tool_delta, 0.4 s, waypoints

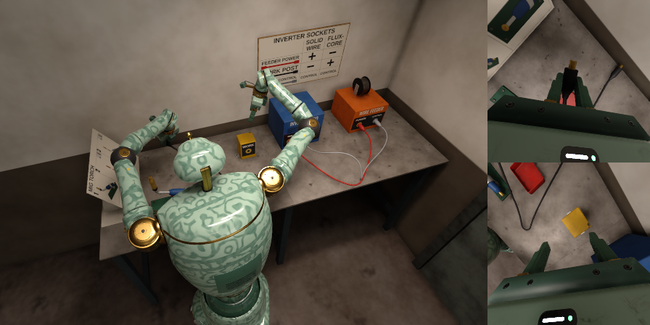R 14 891 1128, -29 96 3, 12 1 99, 76. L -422 1008 1060, -28 93 24, 66 1 75, 23. Base. Camera 2020, -2 74 67, 100 3 0

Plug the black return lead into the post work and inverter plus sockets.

R550511536509483459464 L500500500500500500477 B500500500
